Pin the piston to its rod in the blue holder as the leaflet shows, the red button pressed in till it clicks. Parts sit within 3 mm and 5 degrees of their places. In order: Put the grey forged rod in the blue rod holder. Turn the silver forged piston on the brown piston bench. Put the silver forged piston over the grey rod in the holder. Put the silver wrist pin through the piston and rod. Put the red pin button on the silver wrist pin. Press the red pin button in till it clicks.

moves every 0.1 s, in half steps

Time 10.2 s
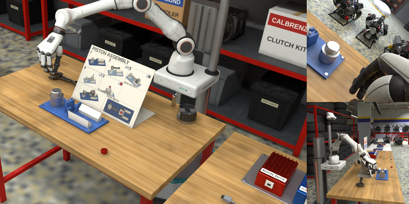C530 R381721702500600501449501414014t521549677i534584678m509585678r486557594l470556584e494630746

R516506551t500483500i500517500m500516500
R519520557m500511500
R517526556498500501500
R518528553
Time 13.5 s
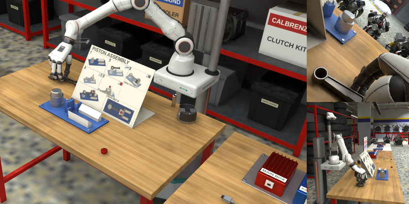C530 R388745728500600500450500414020t522546676i533587678m509588678r486557584l470558576e492631756

R501492502t502527491r500501496l500501497
R503484500
R498464491
R490438475r500502499l500501499
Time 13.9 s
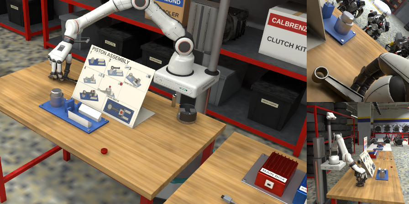C530 R388742727500600500450500414020t521546676i533587678m509588678r486558581l469559573e493631756

R479422450501502502500
R472424422
R471432402500504500500r499502499
R475442394
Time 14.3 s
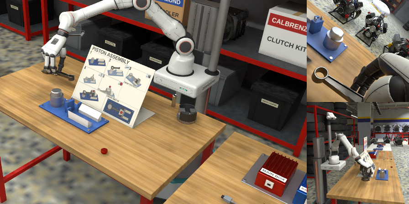C530 R382728712500600501448501415020t521546676i533587678m509588678r486560580l469560573e493630750

R484448392498504501500
R495452390500504503500
R507456386500504503500
R518460384500504503500
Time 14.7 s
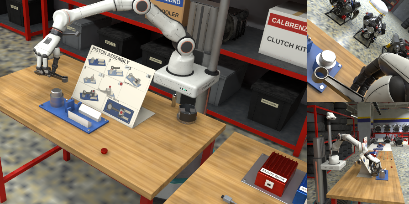C530 R380718687501600501445501416020t521546676i533587678m509588678r485561580l469560573e493633739

R531462389500504503500
R543464392497504503500
R559470395497504503500
R572476405498506501500
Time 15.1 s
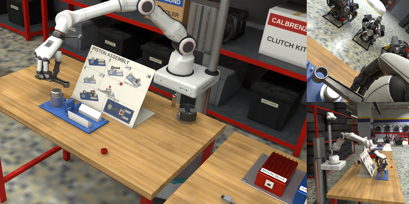C530 R388712663500600500443500418019t521546676i533587678m509588678r485561580l469560573e499629730

R578482418
R576494438498504501500
R559504462
R534508482
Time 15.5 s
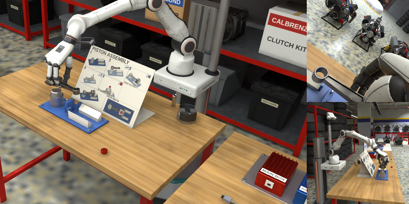C530 R404712648499600500440500420019t521546676i533587678m509588678r485561580l469560573e509622727

R512506495500500500500
hold
hold
hold
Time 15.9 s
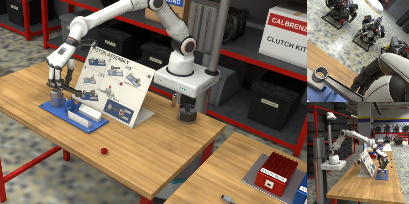C530 R405713648499600500440500420019t521546676i533587678m509588678r485561580l469560573e509622726

hold
R504510502500498500500
R503526503500496500500
R503536503
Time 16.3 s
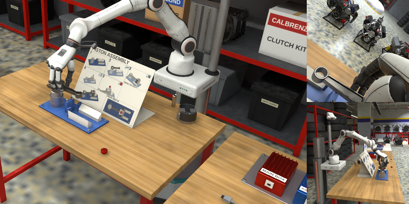C530 R405717648500600500441500419019t521546676i533587678m509588678r485561580l469560573e508623726

R503536503500498500500
R503532503
R501530502
R501522502
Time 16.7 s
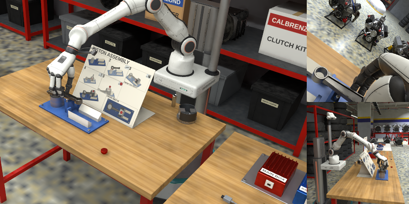C530 R405725648500600500442500419019t521546676i533587678m509588678r485561580l469560573e506625725

R501514502
R501504502
hold
hold
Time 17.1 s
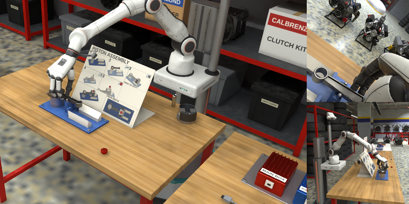C530 R405728648500600500442500419020t521546676i533587678m509588678r485561580l469560573e505626725

R501498502t500514496i499493498m500493497
R501494502t500499500i500499500m500499500
R501482502i500501500m500501500
R504464502t500499500i500502500m500502500
R510430502500502500500t500499500i500503500m500502500
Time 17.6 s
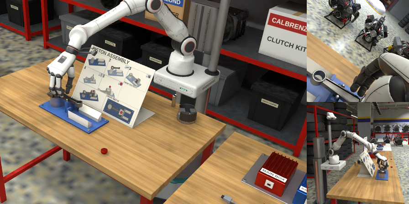C530 R405723648500600500442500419023t521544677i533588678m509590678r485561580l469560573e506625725

R519400505500506500500t500496500i500504500m500504500r500499502l500499502
R539384507501512502500t500491500i500509500m500509500r500500505
R559390511503518500500t500486500i500514500m500513500r500498505l501498504
R577398515504526502500t500483500i500517500m500516500r500497509l502497508
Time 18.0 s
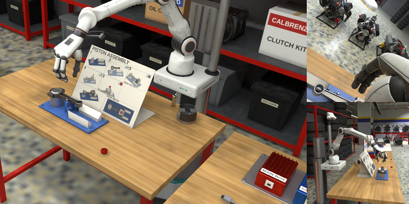C530 R414699650498600500433499426046t521533677i534601678m509601678r486559584l469558576e518614730

R591410516506530501500t500482500i500518500m500517500
R601420516507534502500t500482500i500517500m500518500r500501505l500500504
R605432517508538501500t500482500i500517500m500518500r500500503l500500503
R608442518508540501500t500482500i500517500m500517500r500500503
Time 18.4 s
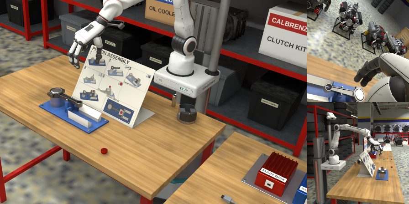C530 R436682653497600503415499447091t521511677i534623678m509624678r486558592l469557583e540604739

R611450518508542501500t500482500i500516500m500517500r500499502
R613458518510544500500t500486500i500513500m500513500r500499502l501499501
R613464518512548498500
R612470517512548498500
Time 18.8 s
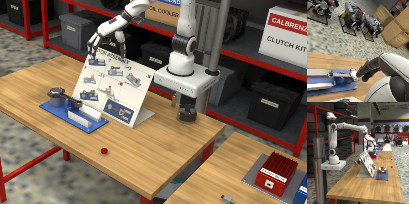C530 R460673657497600508402498479124t521494677i534639678m509639678r486557594l470555584e554600747

R612476514513548497500
R614484513513552497500
R611490509512554495500
R610496508512554493500
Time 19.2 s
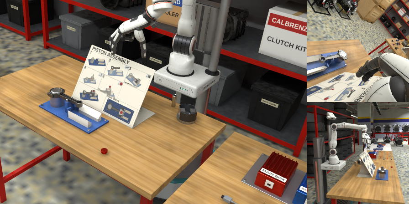C530 R485669660501599513402498519124t521494677i534639678m509639678r486557594l470555585e557600747

R609502504514556491500
R608512499512556490500
R606518496512558490500
R603526493511558488500
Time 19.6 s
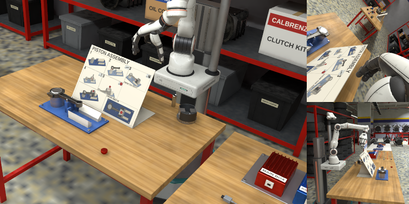C530 R508671660511598516419499558124t521494677i534639678m509639678r486557594l470555585e556602737

R598534487510556490500
R597544482510556490500
R594552479508556488500
R591562475505554488500
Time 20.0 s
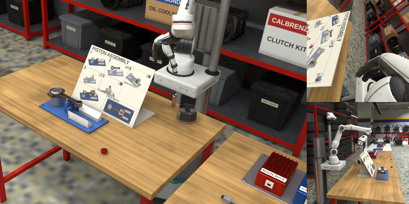C530 R530681655522597513450500587124t521494677i534639678m509639678r486557594l470555585e555606724

R586570473504550489500
R582582474502546490500
R575590475501542489500
R563600476500536490500
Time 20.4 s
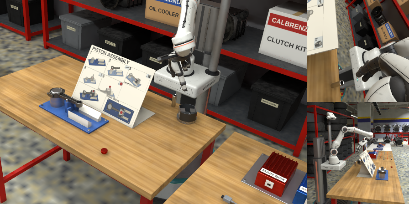C530 R548699648530595507481499598124t521494677i534639678m509639678r486557594l470555585e554610713

R553608480499530493500
R537610485498520494500
R522600492496512495500
R512572498
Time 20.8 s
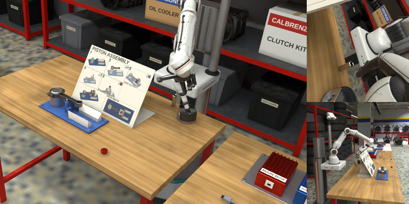C530 R555722645533594503494499600124t521494677i534639678m509639678r486557594l470555585e554616704

R504542502496504498500
R500520503
hold
hold
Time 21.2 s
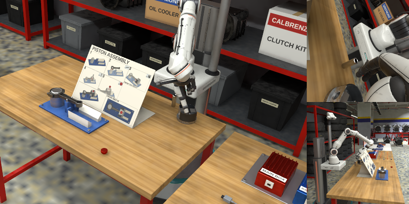C530 R555726644534594501495501600124t521494677i534639678m509639678r486557594l470555585e553617703

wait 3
R498500504
hold
hold
R498498504
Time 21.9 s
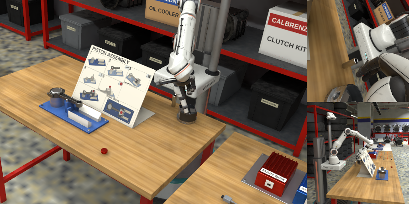C530 R555726645534594501495501600124t521494677i534639678m509639678r486557594l470555585e553617703

hold
R500502503t500502500i500498500m500498500
R507520502502500499500t500504500i500496500m500496500
R515542503t500504500i500496500
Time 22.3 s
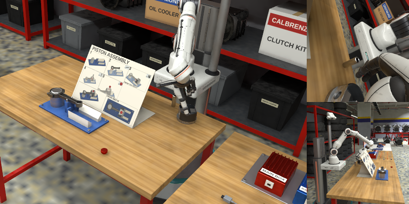C530 R556730645534594502495500600118t521497677i533636678m509637678r486557594l470555585e553618702

R518554503t500504500i500496500m500496500
R519554505t500504500i500496500m500496500
R514538504t500504500i500496500m500496500
R508522504t500504500i500496500m500496500
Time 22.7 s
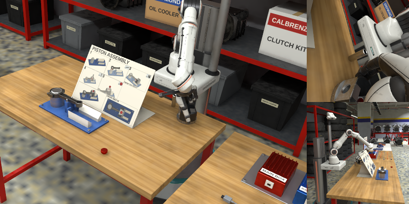C530 R560740645534594502495500600108t521502677i533631678m509632678r486557594l470555585e554621697

Rt500503500i500496500m500495500
R500500503t500503500i500496500
Rt500503500i500496500m500495500
Rt500503500i500496500m500495500
Rt500498500i500501500
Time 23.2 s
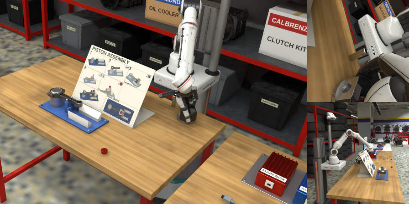C530 R560741645534594502495500600101t521504677i533627678m509626678r486557594l470555584e554621697

Rt500509500i500496500m500496499r500501498l500500499
Rt501521500i500491500m500491499r500500496l501500496
Rt501531499i499485500m500486498r500500496
Rt501529499r500500496l501501496
Rt501530498i499484500m500483498r500500496l501501496
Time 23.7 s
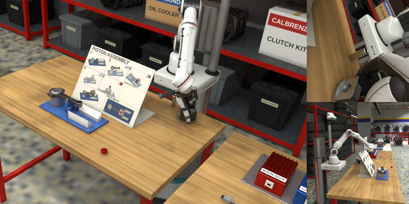C530 R560741645534594502495500600097t521507677i534625678m509626678r486557589l470556580e554621697

Rr500500496
R500490503500498500500r500501496l500501497
R500480500500490500500r500501496l500501497
R502476499499466498500
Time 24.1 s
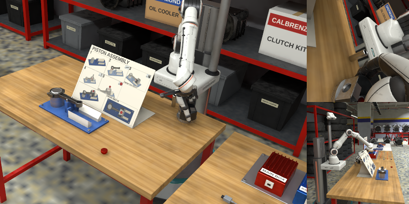C530 R560739645534594504488500599097t522507677i534625678m509625678r486557584l470557576e555621697

R502478499500444500500r500501496l500501497
R503482497500432500500
R505486496500428500500
R504490499501430502500m499484498r499502498l500501499
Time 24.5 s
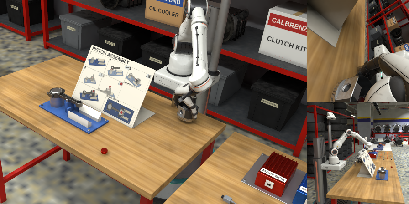C530 R561736645529594520441501581097t522507677i534625678m509625678r486558581l469558573e562621697

R503492500500430503500
R504494499498430501500
R506494501498432501500m500484498r500502499
R506494501498430501500
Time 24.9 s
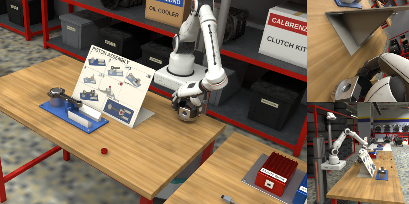C530 R561736645514594532408500540096t522507677i534625678m509625678r486560580l469559573e569618701

R506494501498430501500
R507496502498430501500
R505496503498430501500
R505496503498430501500
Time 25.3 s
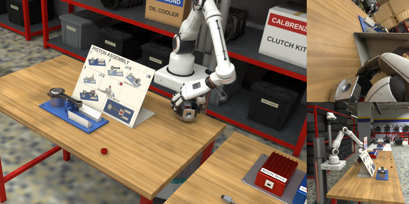C530 R561736645496594535401500487096t522507677i534625678m509625678r486561579l469559573e573613711

R507498505498432501500
R507502505498432501500
R505504506499432498500
R502510506499444498500
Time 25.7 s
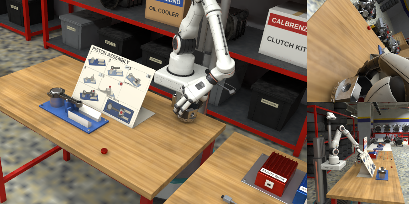C530 R562738645479594528420500440096t522507677i534625678m509625678r486561579l469559573e572607723

R502514506497462500500
R503514503497480500500
R501508502
hold
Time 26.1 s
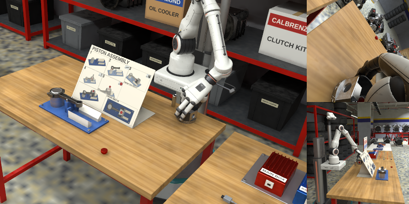C530 R562741645475594524429499430096t522507677i534625678m509625678r486561579l469559573e572606726

hold
R497500503500500500500t500522499i498489500m500488498
R497498503t500508500i499496500m500496500
Rt500499500i500501500m500501500
R498496501501500502500t500499500i500502500m500502500
R501498502507500505500t500499500i500502500m500502500
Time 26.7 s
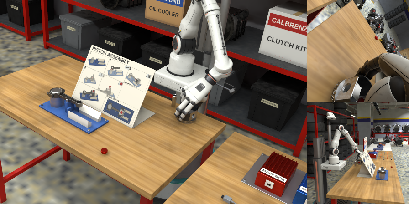C530 R562740645474593525429499430101t522504677i534627678m509627678r486561579l469559573e572606726

R502502499512500511500t500499500i500502500m500502500
R503506495523500522500t500495500i500506500m500506500r500499502l500499502
R506506495534500532500t499490500i500510500m500510500l500500504
R509508492539500538500m500508500r500497508l500498504
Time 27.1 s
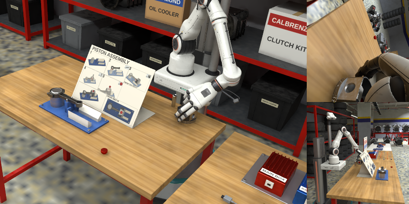C530 R562741645458581542429500430117t521497677i534635678m509635678r486560582l469559575e578611715

R508510494541500541500t499496500r500498505l501497508
R506512495539500538500r500496506l501498506
R505512496535500533500t500501500r500497505l500501504
R502508499526500525500r500498504l501500503
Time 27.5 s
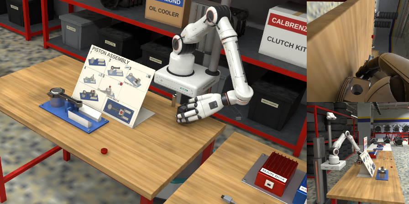C530 R563742645441553561429500430120t521495677i534637678m509637678r486555590l469557582e589627698

R500504500516500516500r500500503
R498500501508500506500r500501502
R500500503r500501502l500499501
hold
Rr500501502
